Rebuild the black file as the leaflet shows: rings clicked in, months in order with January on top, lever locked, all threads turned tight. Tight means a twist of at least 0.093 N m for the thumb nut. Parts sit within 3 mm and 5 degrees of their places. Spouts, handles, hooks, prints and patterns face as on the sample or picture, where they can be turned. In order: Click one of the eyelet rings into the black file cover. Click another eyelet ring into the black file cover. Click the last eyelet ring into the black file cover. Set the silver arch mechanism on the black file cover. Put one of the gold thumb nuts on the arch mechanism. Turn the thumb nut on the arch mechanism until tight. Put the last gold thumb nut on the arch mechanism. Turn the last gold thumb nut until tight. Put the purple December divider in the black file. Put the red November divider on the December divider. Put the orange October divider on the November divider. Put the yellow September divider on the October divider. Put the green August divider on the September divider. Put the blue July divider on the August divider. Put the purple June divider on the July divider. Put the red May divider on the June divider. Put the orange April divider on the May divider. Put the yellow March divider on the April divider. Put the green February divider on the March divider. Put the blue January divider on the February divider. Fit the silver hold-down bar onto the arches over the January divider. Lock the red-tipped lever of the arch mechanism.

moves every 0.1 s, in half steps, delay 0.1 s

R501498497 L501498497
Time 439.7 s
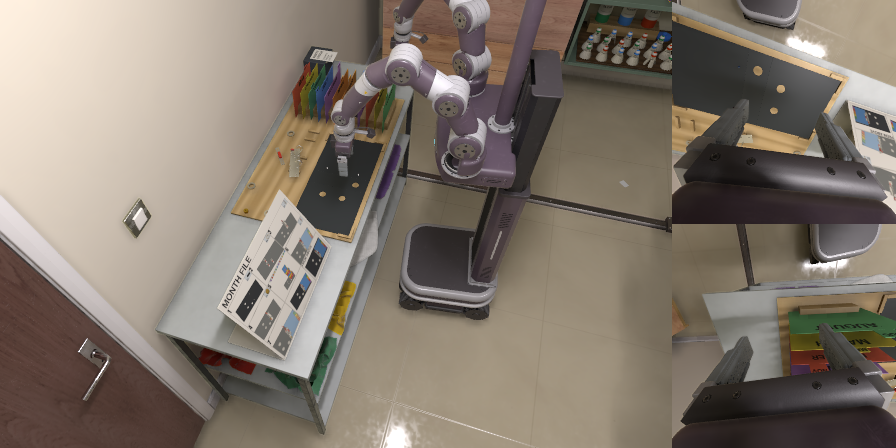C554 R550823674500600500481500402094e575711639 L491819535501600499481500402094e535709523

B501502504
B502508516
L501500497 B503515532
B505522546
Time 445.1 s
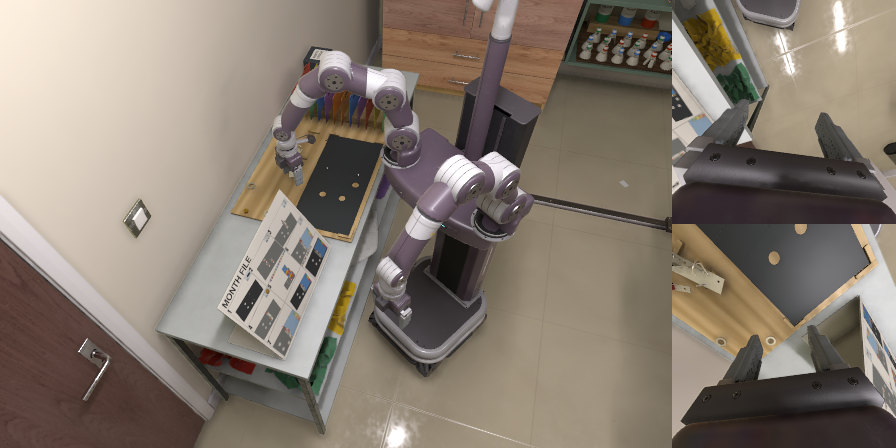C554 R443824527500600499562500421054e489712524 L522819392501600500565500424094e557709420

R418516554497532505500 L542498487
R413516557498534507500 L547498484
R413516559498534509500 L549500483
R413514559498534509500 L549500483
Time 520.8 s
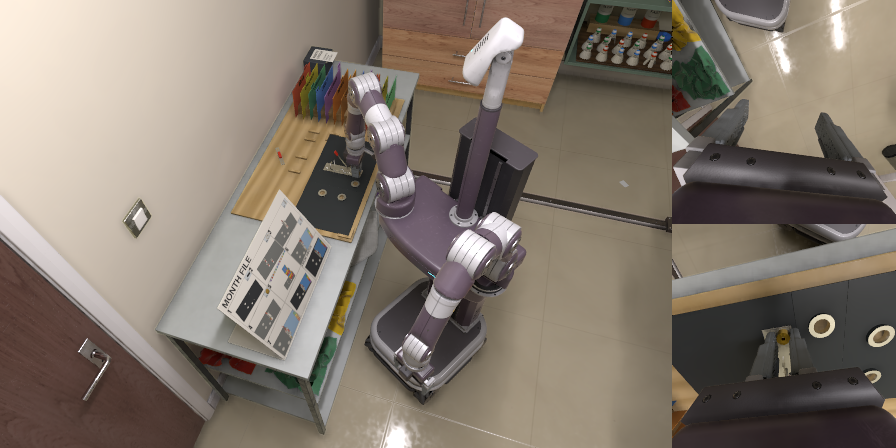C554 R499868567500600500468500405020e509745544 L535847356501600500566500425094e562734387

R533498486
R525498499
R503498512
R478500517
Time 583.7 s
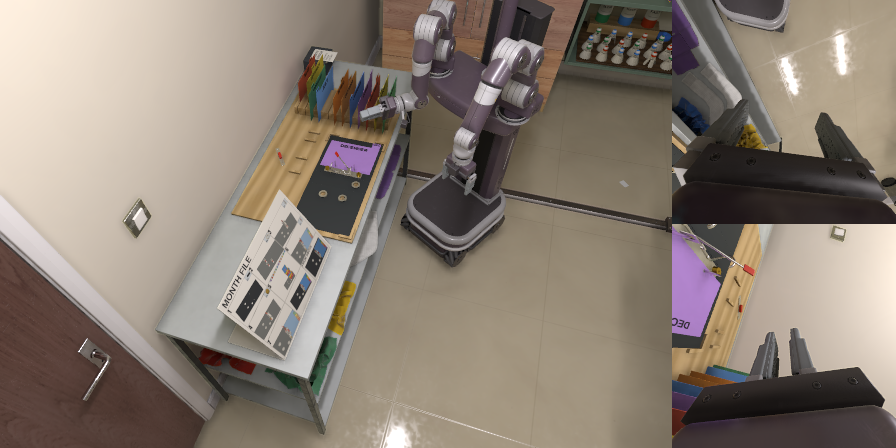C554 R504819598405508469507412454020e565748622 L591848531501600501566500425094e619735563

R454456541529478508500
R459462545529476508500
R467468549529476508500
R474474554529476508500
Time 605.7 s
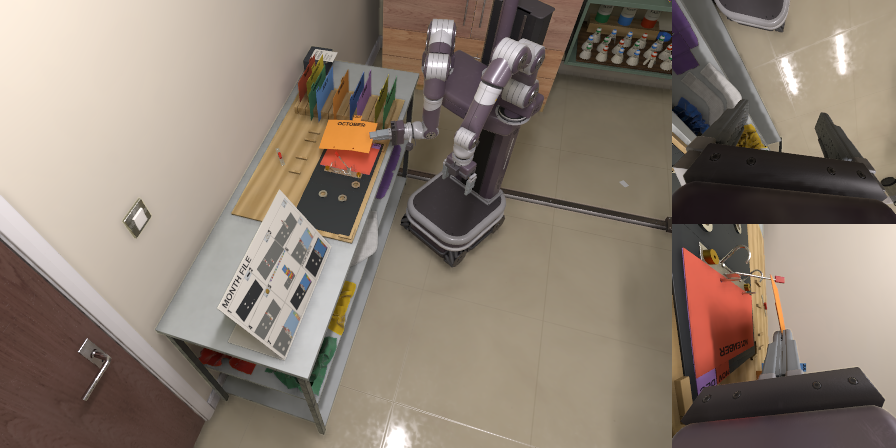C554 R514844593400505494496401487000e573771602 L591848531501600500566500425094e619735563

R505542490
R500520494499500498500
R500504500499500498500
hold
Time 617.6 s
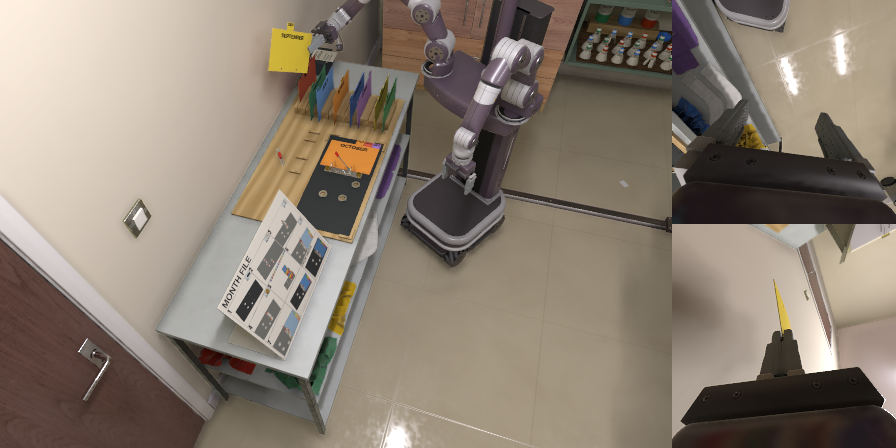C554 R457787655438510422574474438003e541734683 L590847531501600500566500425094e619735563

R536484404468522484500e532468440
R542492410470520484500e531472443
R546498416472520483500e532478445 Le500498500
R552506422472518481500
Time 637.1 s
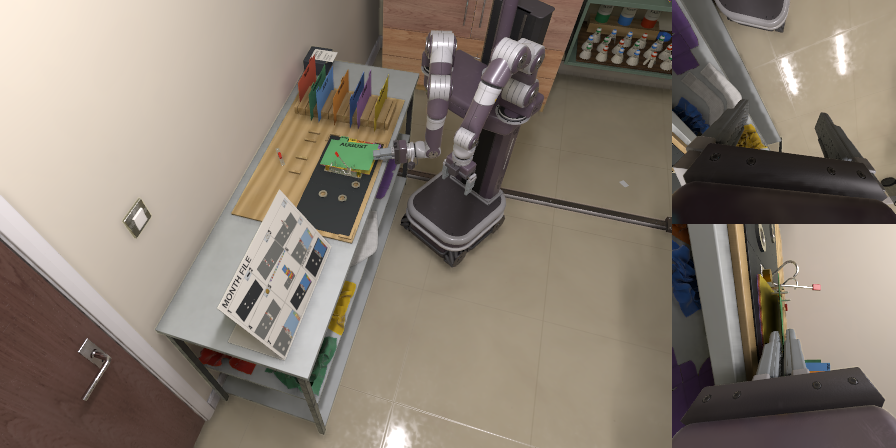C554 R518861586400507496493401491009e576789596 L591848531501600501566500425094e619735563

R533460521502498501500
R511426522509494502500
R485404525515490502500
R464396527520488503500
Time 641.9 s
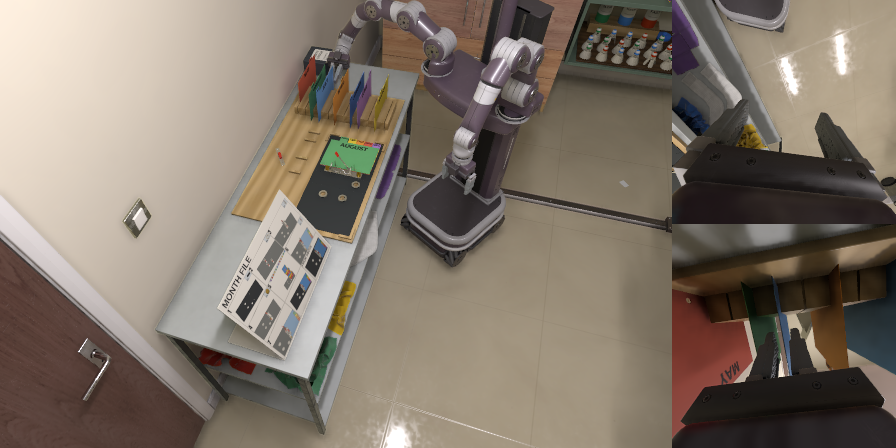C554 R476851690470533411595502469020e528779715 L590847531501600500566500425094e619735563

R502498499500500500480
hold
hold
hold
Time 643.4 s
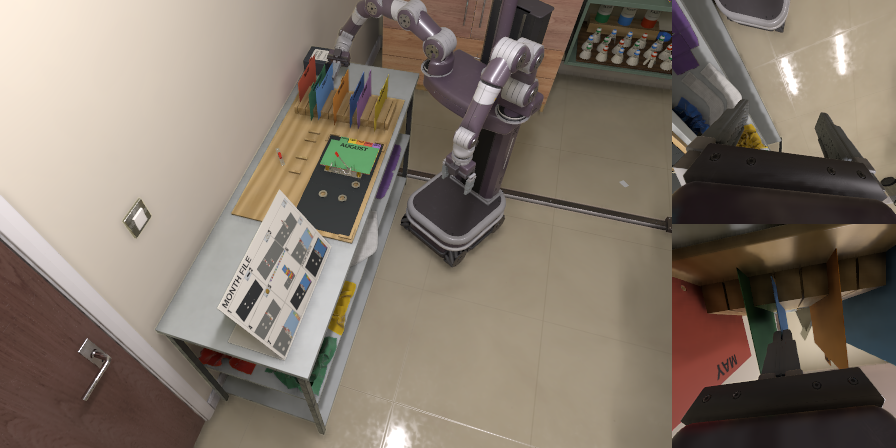C554 R476846690470534411595502469000e528775714 L590847531501600500566500425094e619735563

R502396491493506498500
R503388480489516497500
R502386466482522495500
R502390451477526494500
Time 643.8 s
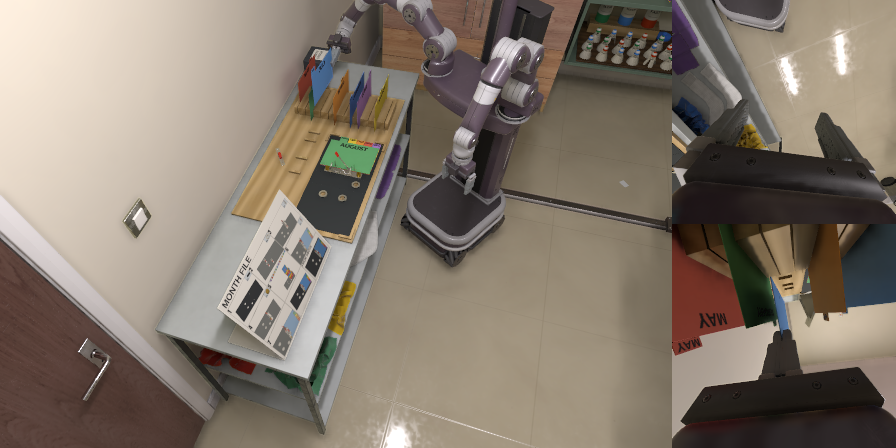C554 R476824687463530412592499461000e533759710 L590847531501600500566500425094e619735563

R500402437474526491500
R500412429472528491500
R502424420472528490500
R502434416472526490500
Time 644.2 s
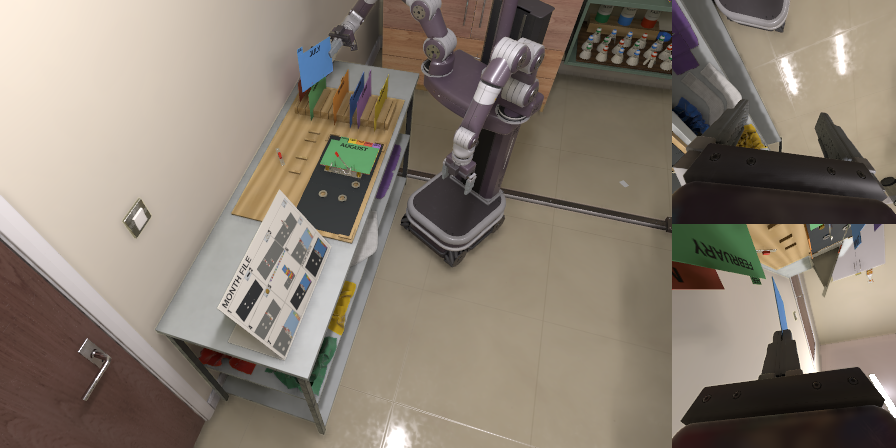C554 R475804673447517417582484445000e541742699 L590847531501600500566500425094e619735563

R505446411472526490500
R506456408471526488500
R510468407469524486500
R512478407469524486500
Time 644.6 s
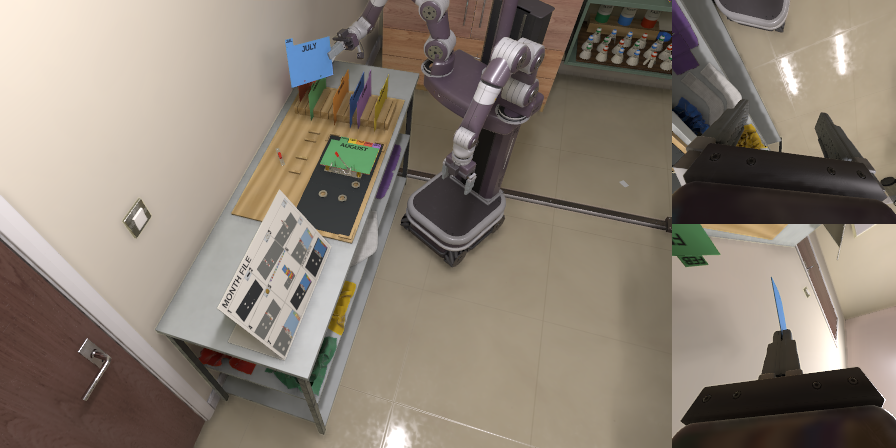C554 R476794655433507426568465435000e547732685 L590847531501600500566500425094e619735563

R515488408471524486500
R519498409471522486500
R524508412471522486500
R529516414471522486500
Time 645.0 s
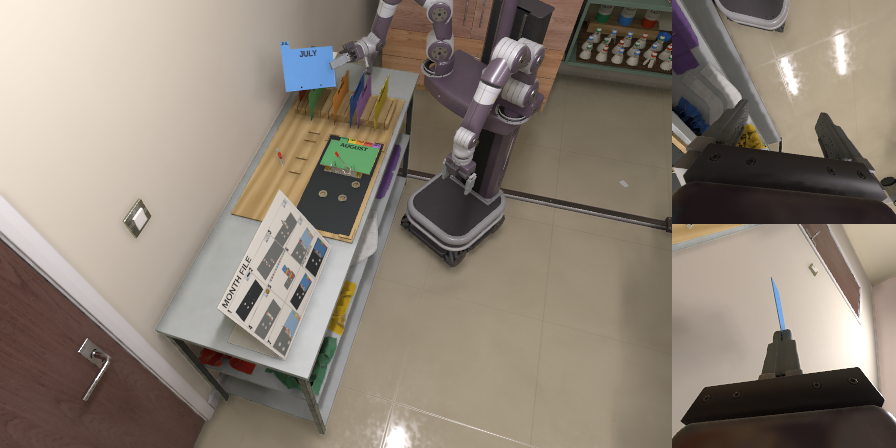C554 R479792635421500439551445434000e551729671 L590847531501600500566500425094e619735563

R533526420469522486500
R536534423468522484500
R539542428470522484500
R543548433471520486500
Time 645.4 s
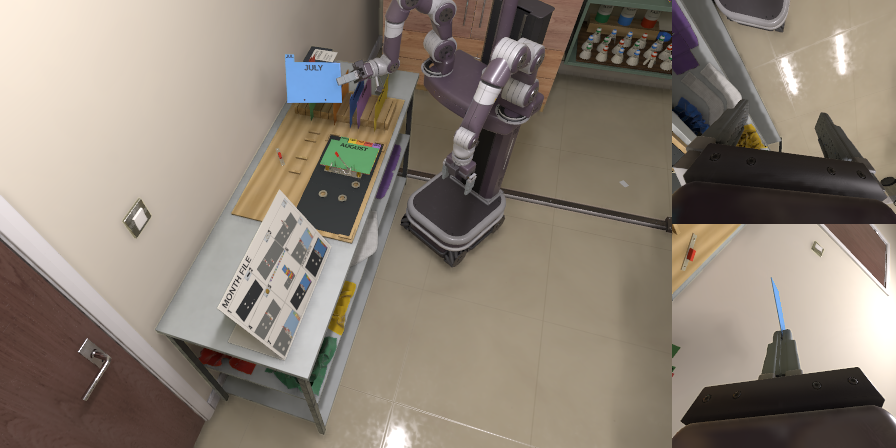C554 R484798620413497451536428440000e550732654 L590847531501600500566500425094e619735563

R547556440469520486500
R549562446469522486500
R552570451471522486500
R557578454471522486500
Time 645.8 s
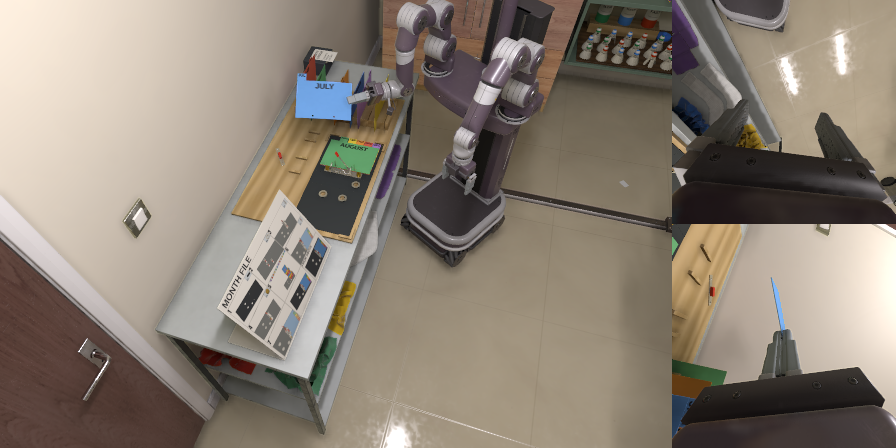C554 R494809607406498466519413454000e553742631 L590847531501600500566500425094e619735563

R560584462469522486500
R559588468469522486500
R559594472471520488500
R555596475476520488500
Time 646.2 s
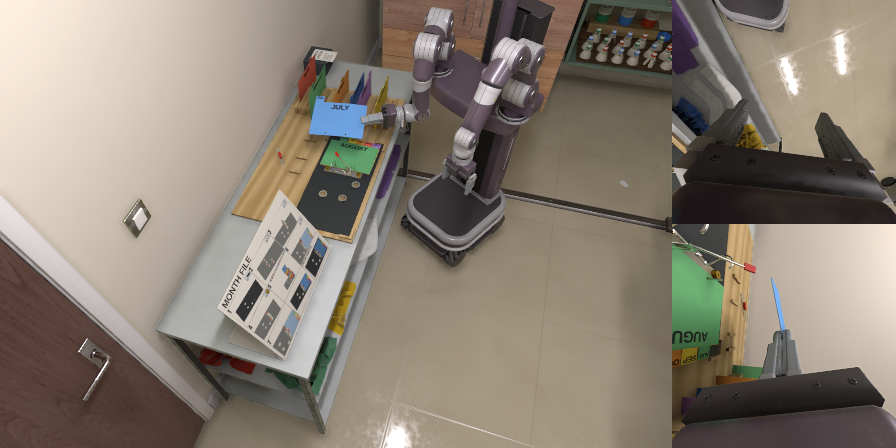C554 R507829598401502484502403475000e564758611 L591847531501600500566500425094e619735563

R544592479478518490500
R532584480483514492500
R518566482490508495500
R507544488494504495500
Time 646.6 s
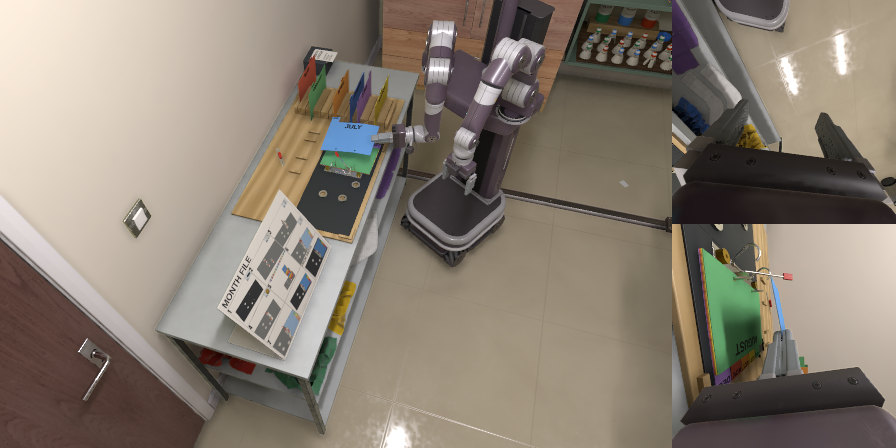C554 R516848593400505496495401489000e574775601 L591848531501600501566500425094e619735563

R502522493
hold
hold
hold
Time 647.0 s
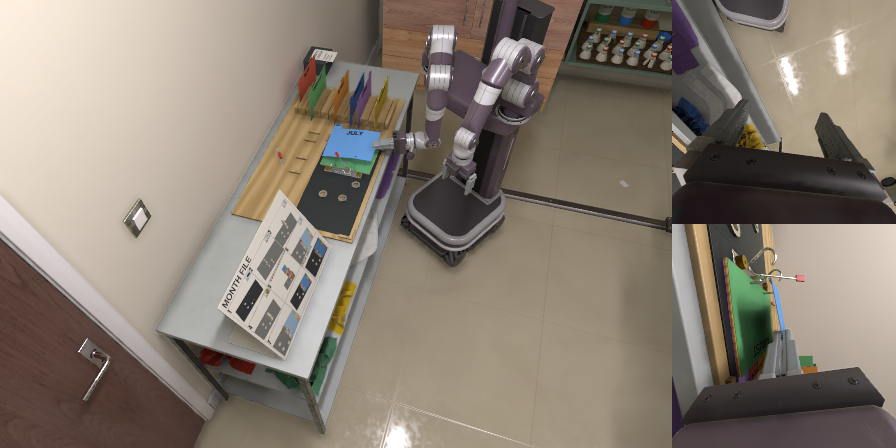C554 R516853591400507497493401491000e576780599 L591848531501600501566500425094e619735563

hold
R499498502
R497498505
hold
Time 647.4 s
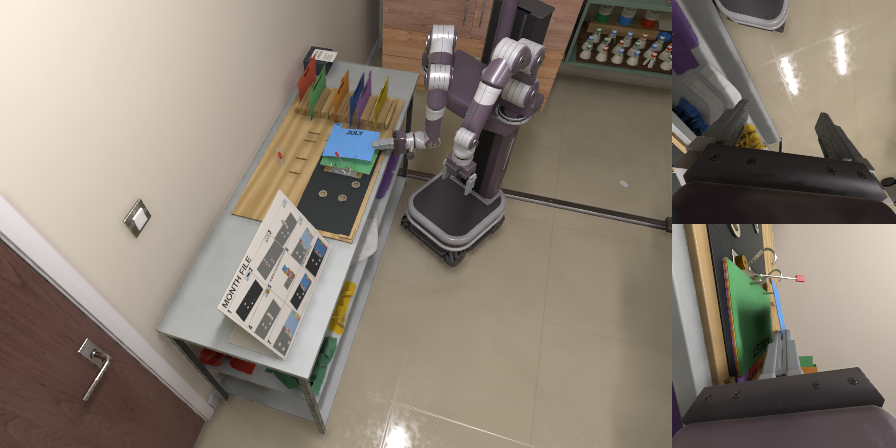C554 R516853591400507497493401491000e575780599 L591848531501600501566500425094e619735563

hold
hold
R495498485
R490498467
R490500467500502500500
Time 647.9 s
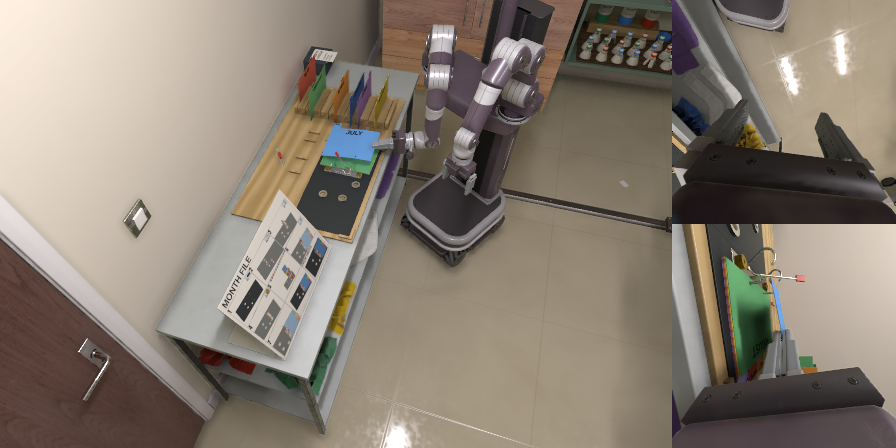C554 R515853590400507497493401491000e575780599 L591848531501600501566500425094e619735563

R494504479
R497508490
R499510498
R502514501
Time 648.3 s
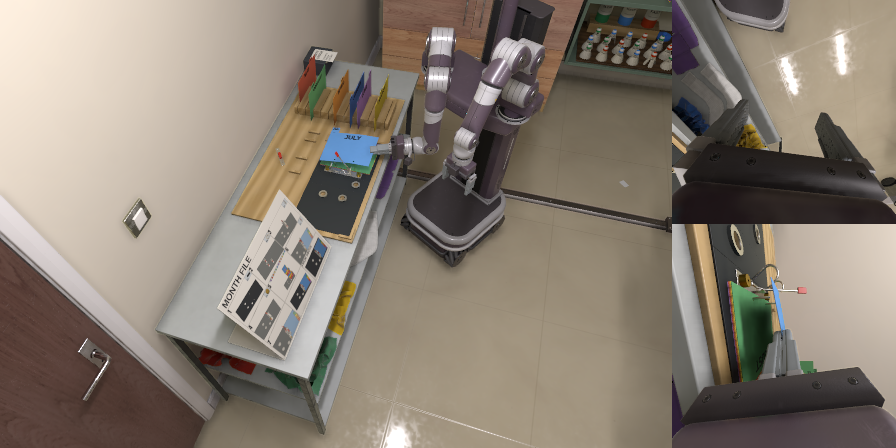C554 R514854585400507498493401491000e574782598 L591848531501600501566500425094e619735563

R502518501
R501520502
R501522502
R501522502
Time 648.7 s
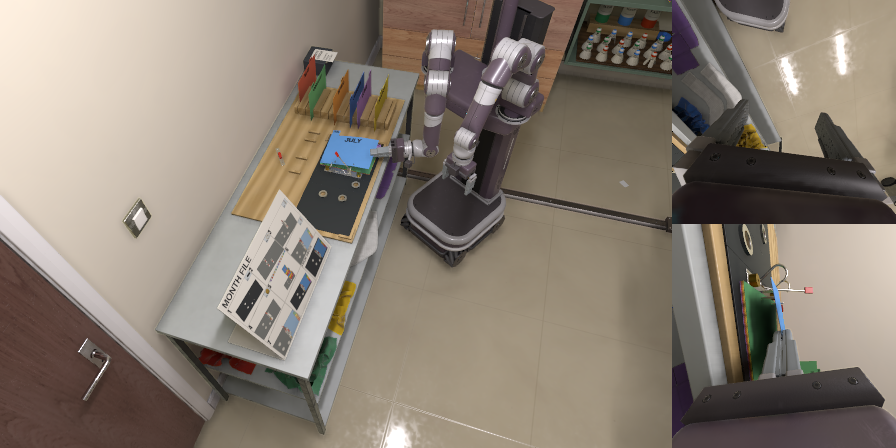C554 R514858585400507498493401491000e574786597 L591848531501600501566500425094e619735563

R502520501
hold
R501502502
hold
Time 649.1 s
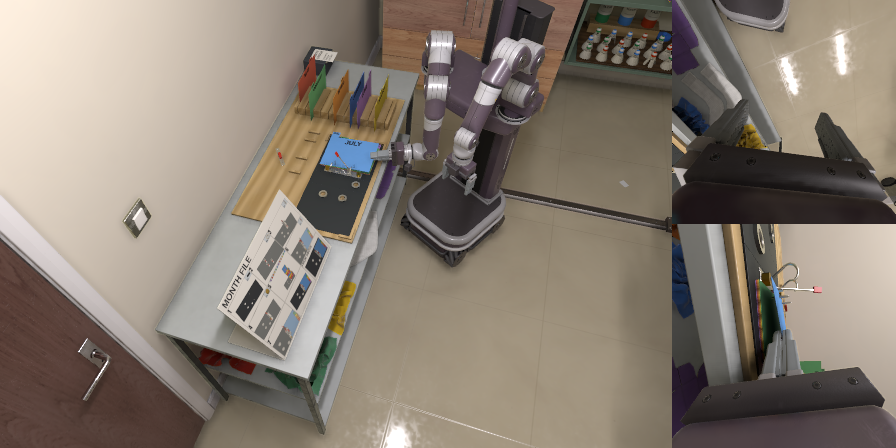C554 R514862585400507498493401491000e574790597 L591848531501600501566500425094e619735563

hold
R501498502498500501510
R501498502498500501509
R501498502500500500500
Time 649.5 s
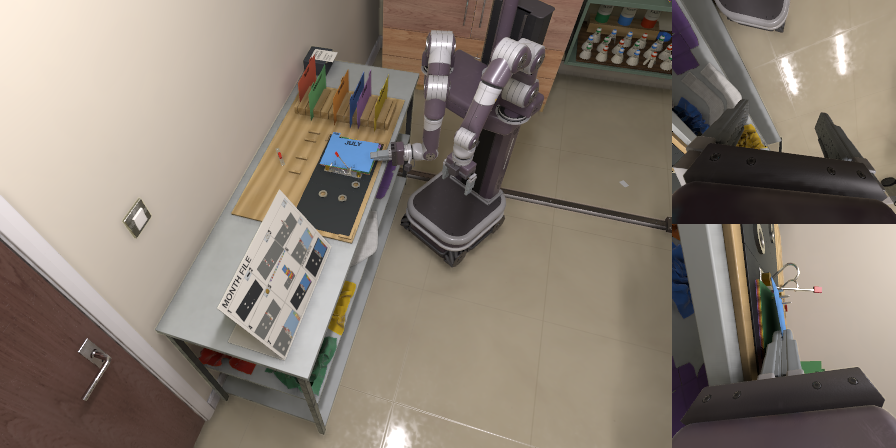C554 R514862585400507498493401491010e574790597 L591848531501600501566500425094e619735563

hold
R502498501
R514498506
R531498512
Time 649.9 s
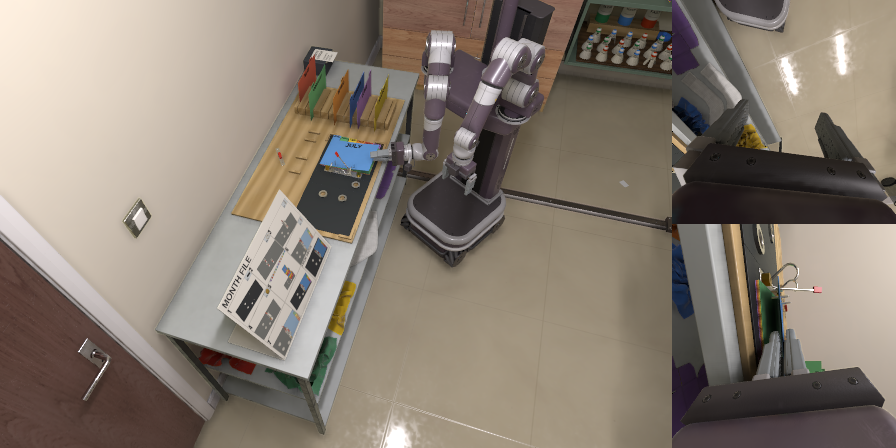C554 R514862585400507498493401491009e574790597 L591848531501600501566500425094e619735563

R544498516
R549492519
R528464519504494501500
R500432515509488502500
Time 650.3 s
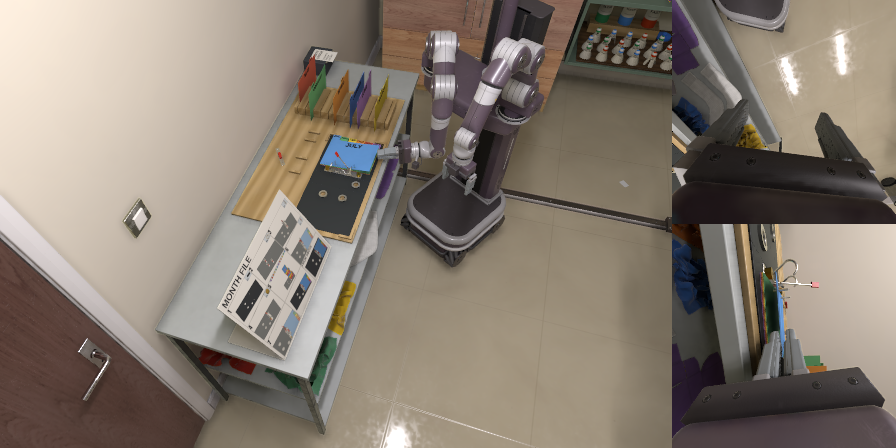C554 R522861587400507497493401491009e581789596 L591848531501600501566500425094e619735563

R470410513513480502500
R451404510516474504500
R443406511520472505500
R441410513521470506511
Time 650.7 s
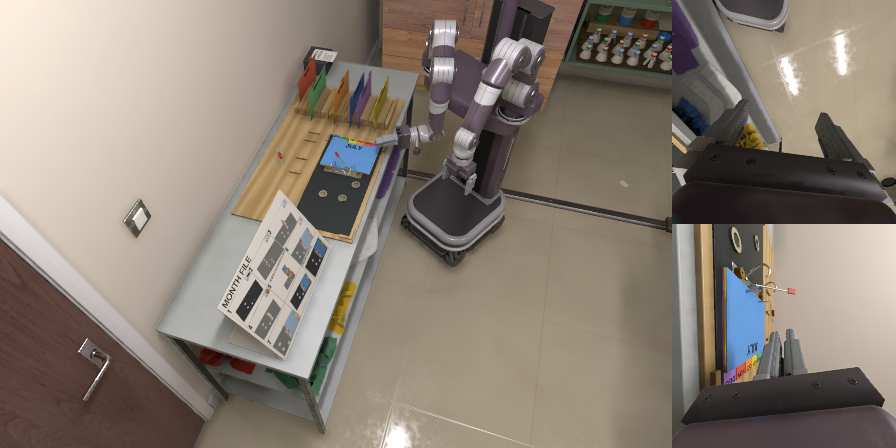C554 R520847589401507486495402483009e576772602 L591848531501600501566500425094e619735563

R442416517523468508500
R445424520523470508500
R450432527523470508500
R455438532523470508500
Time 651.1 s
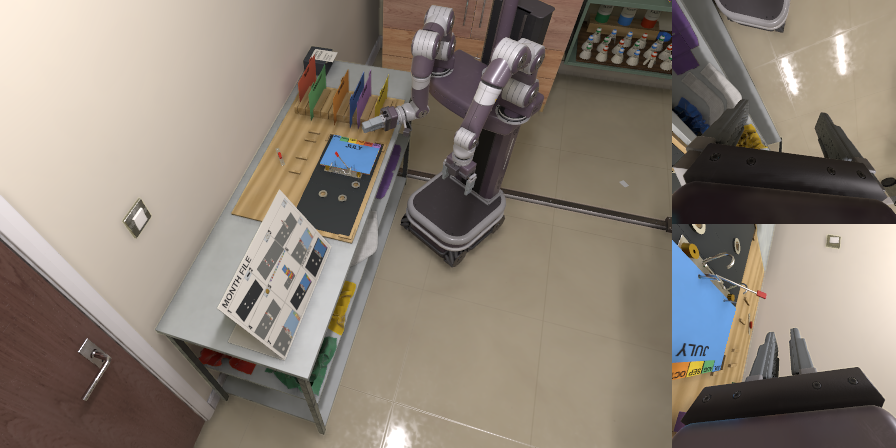C554 R506828592407508464506406466020e562754615 L591848531501600501566500425094e619735563

R463444536524472510500
R471452542524472510500
R479458548524472512500
R485464555527472513500
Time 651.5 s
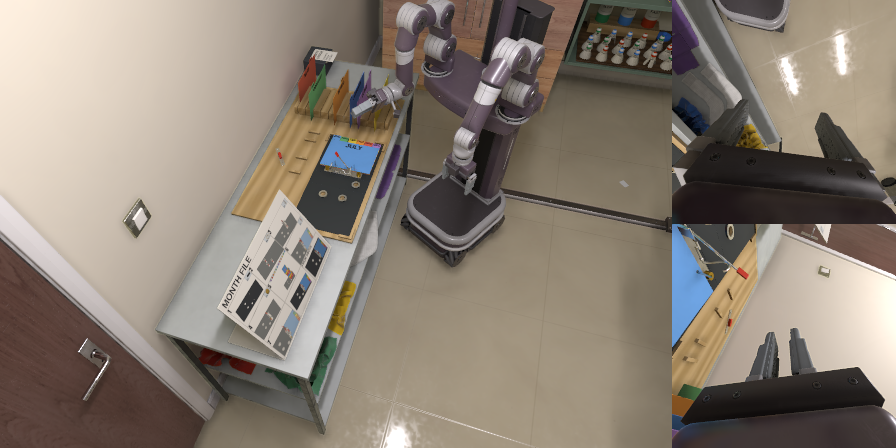C554 R499817598415510449518413454020e552742635 L590848531501600501566500425094e619735563

R491472561527472513500
R499480567525474514500
R507488575525474515500
R513492580525476515500
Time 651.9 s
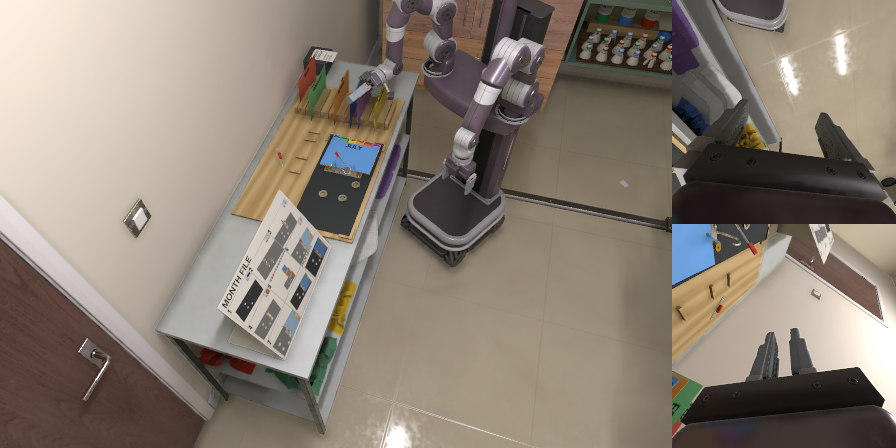C554 R496810612427515433537427443020e549734655 L590847531501600501566500425094e619735563

R521500586524476518500
R527508590524476518500
R530514593524476518500
R533518597525476520500
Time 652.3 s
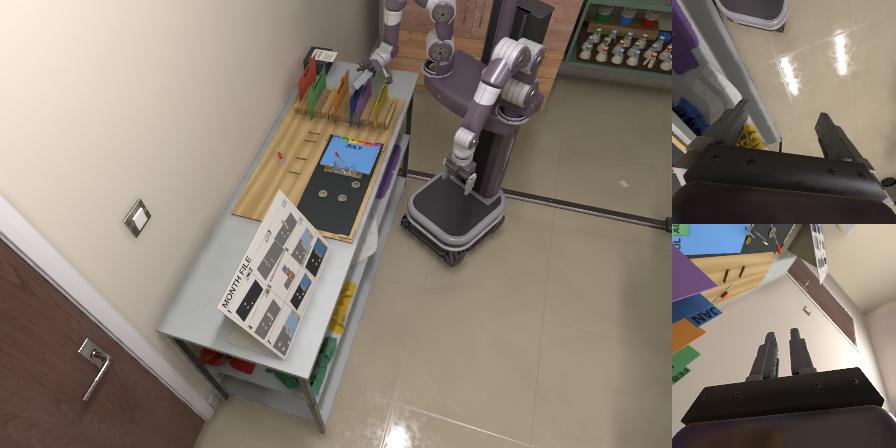C554 R500810629438519424556444440020e551732672 L590848531501600501566500425094e619735563

R538526599523476520500
R540530599523476520500
R540536599520478519500
R539540597520478519500
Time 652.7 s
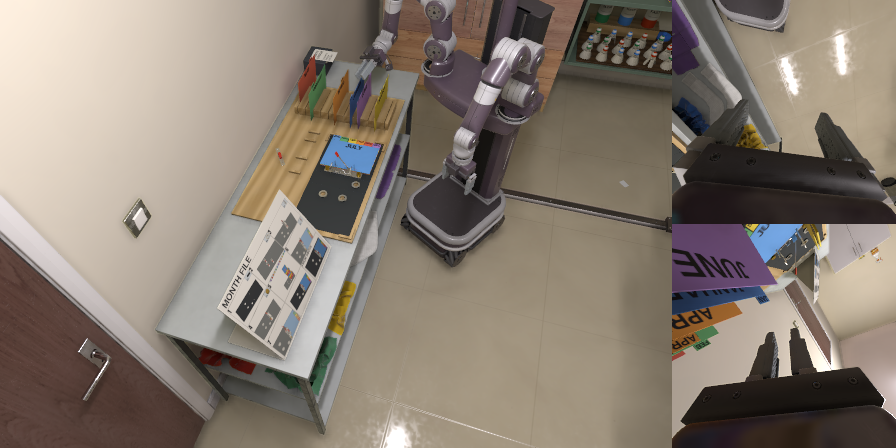C554 R507815650448523418574464443020e552735689 L590847531501600501566500425094e619735563

R540546594521476521500
R539552591521476521500
R536562585518476520500
R529570579518476518500
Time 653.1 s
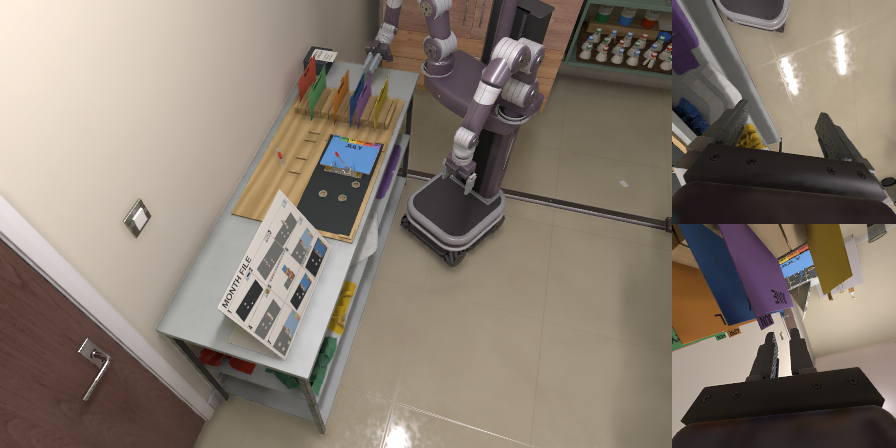C554 R516824671458528414587484453020e554743705 L590847531501600501566500425094e619735563

R522584560518478518500
R513590538515482514500
R504574513509490508500
R497550497505496503500
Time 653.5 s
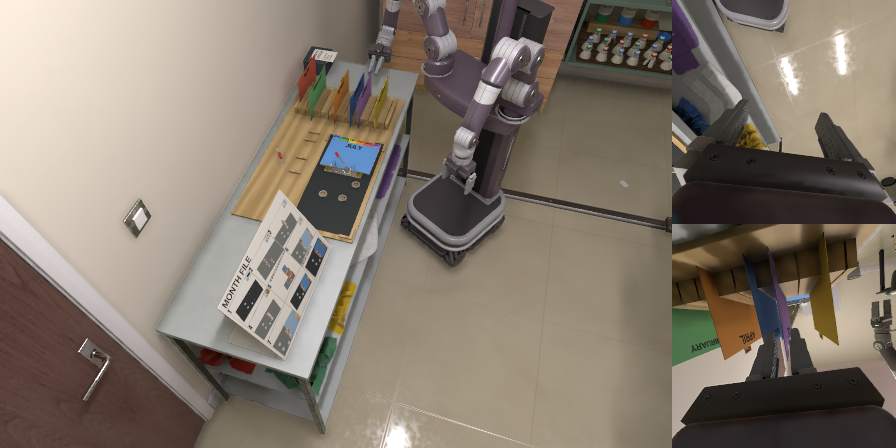C554 R521841684467533411594501466020e552757718 L590847531501600500566500425094e619735563

R497524490502498501500
R500508494
hold
hold
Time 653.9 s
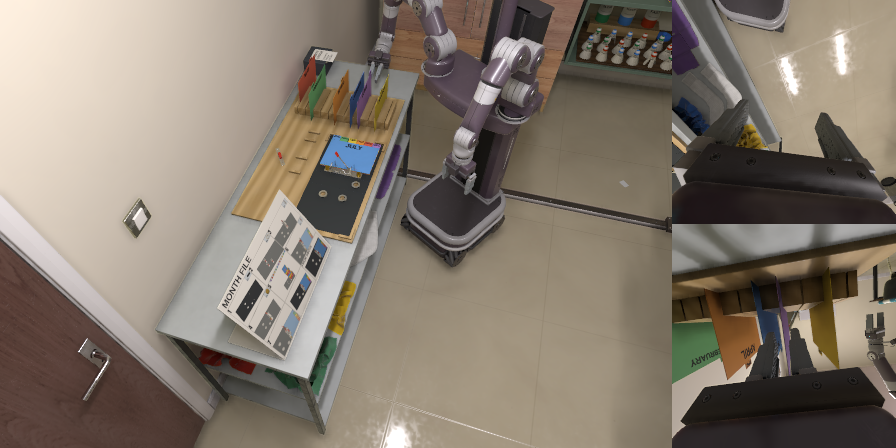C554 R520848684469534411595503468020e550762719 L590847531501600500566500425094e619735563

hold
hold
R501498498
R503498495
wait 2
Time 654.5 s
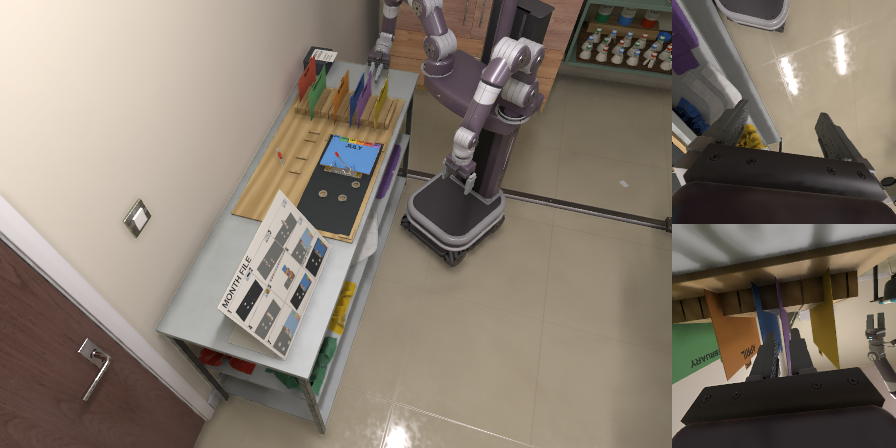C554 R520848683469534411595503468020e550762719 L590847531501600500566500425094e619735563

hold
R498502492499500498500
R495504483
R493506475497500497500
R492508471
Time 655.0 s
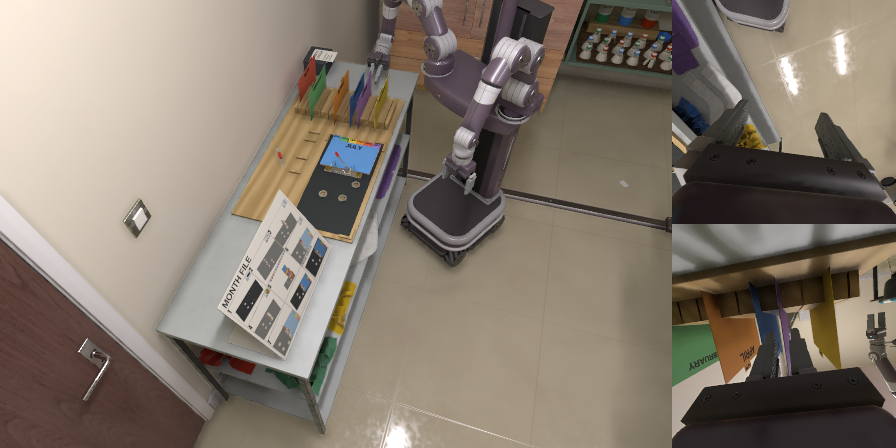C554 R520849682469534411595502468020e549762719 L590847531501600500566500425094e619735563

R493508475
R494506481500500500500
R499502488
hold
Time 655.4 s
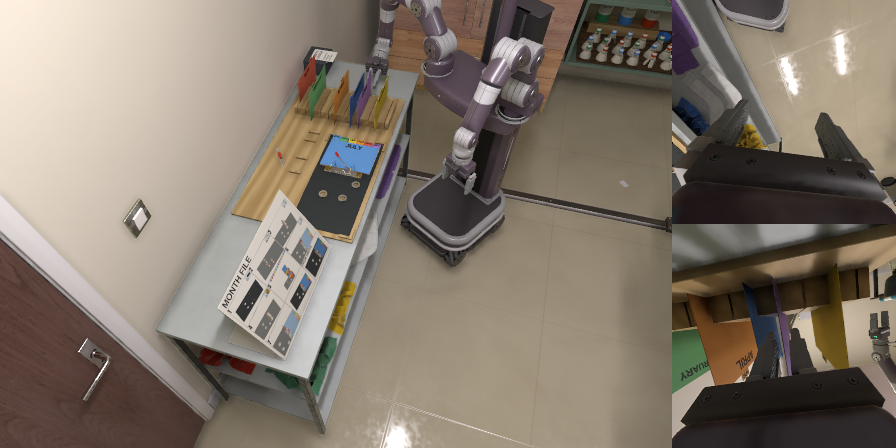C554 R518850677470533411595501468020e546764717 L590847531501600500566500425094e619735563

R502498499
R502498501500500500480
hold
hold
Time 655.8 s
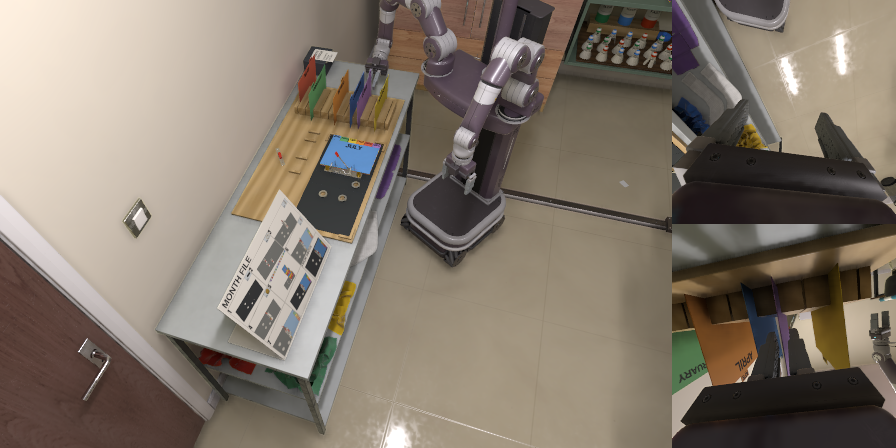C554 R518851676470533411595500468002e546764716 L590847531501600500566500425094e619735563

hold
hold
hold
R501482498
R501462498
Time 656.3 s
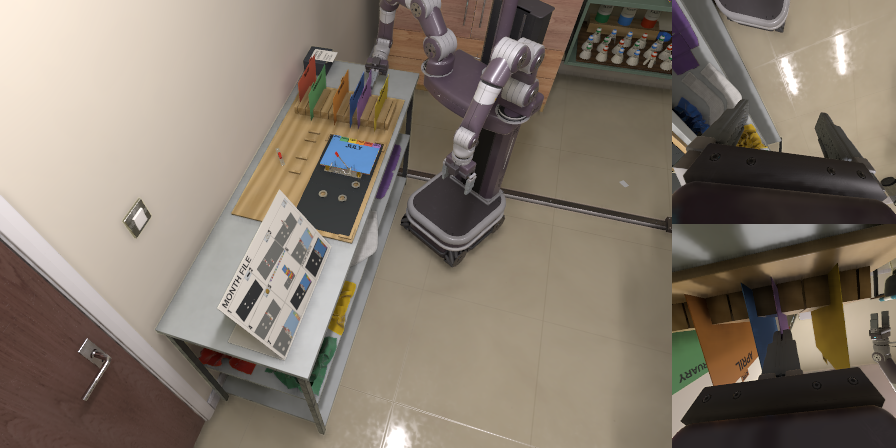C554 R518851676470533411595500468001e546764716 L590847531501600500566500425094e619735563

R502438499
R502420499
R498402494494502500500
R496394487487506498500
